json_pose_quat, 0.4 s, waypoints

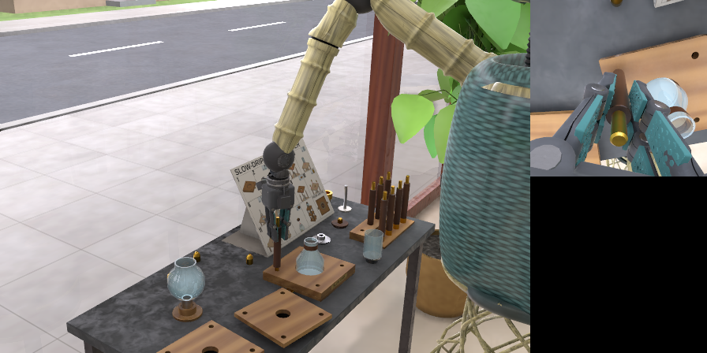R 656 -24 154, 0 -1 -100, -56 -83 1, 18. Base. Camera -118 1305 919, 49 -79 -36, -85 -53 1
{"arm": {"position": [0.656, -0.024, 0.154], "rotation": [0.004, 0.957, -0.292, 0.001], "gripper": 0.018}, "base": [0.000, 0.000, 0.000]}

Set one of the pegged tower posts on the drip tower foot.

{"arm": {"position": [0.656, -0.024, 0.139], "rotation": [0.003, 0.955, -0.296, 0.001], "gripper": 0.000}, "base": [0.000, 0.000, 0.001]}
